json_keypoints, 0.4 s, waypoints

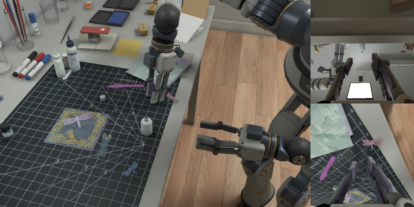R 433 -297 31, 23 5 -97, -2 100 4, 27. L 426 -78 41, 63 -78 0, 78 63 0, 52. Camera 856 292 648, -44 -60 -67, -81 59 0
{"right": {"points": [404.9, -303.2, 147.8, 433.2, -320.5, 30.1, 432.0, -274.1, 32.2]}, "left": {"points": [350.2, 15.0, 40.8, 453.7, -55.6, 40.7, 397.8, -100.9, 40.6]}}

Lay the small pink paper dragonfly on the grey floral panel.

{"right": {"points": [385.6, -269.2, 149.8, 390.7, -290.9, 29.6, 409.9, -248.5, 31.7]}}
